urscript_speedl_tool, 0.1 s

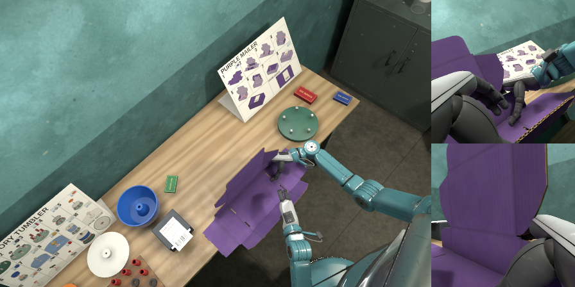R 69 1232 468, -60 55 -58, -80 -45 40, 72, tips 14 7 123, 21 94 125, 4 93 126. L 149 1206 347, 6 75 65, 35 60 -72, 55, tips 15 -9 124, 21 -79 126, 4 -79 125. Base. Camera 2067, -10 89 45, 99 11 0

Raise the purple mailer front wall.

speedl(in_tool([0.000, 0.000, 0.000, 0.00, 0.00, 0.00]), a=5) # right
rq_move(45) # right
set_thumb([0.012, -0.011, 0.001]) # right
set_index([0.000, 0.000, 0.000]) # right
set_middle([0.000, 0.000, 0.000]) # right
speedl(in_tool([-0.050, -0.121, 0.020, 0.01, -0.51, -0.41]), a=5) # left
rq_move(147) # left
set_thumb([0.000, 0.000, 0.000]) # left
set_index([0.000, 0.000, 0.000]) # left
set_middle([0.000, 0.000, 0.000]) # left
set_base([0.000, 0.000, 0.00])
